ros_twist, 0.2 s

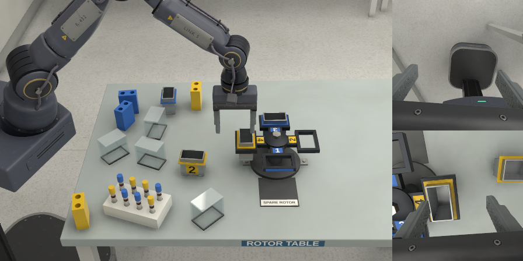R 262 -670 133, -6 -3 -100, -40 92 0, 79. L 434 186 362, 0 0 -100, 0 -100 0, 110. Base. Camera -719 -1106 1015, 67 38 -64, 45 -89 -5

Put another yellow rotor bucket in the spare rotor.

right_twist: {linear: {x: -0.097, y: 0.121, z: 0.008}, angular: {x: -0.12, y: 0.34, z: -0.12}}
right_gripper: {position: 0.080}
left_twist: {linear: {x: 0.000, y: 0.000, z: 0.000}, angular: {x: 0.00, y: 0.00, z: 0.00}}
left_gripper: {position: 0.110}
cmd_vel: {linear: {x: 0.000, y: 0.000}, angular: {z: 0.00}}
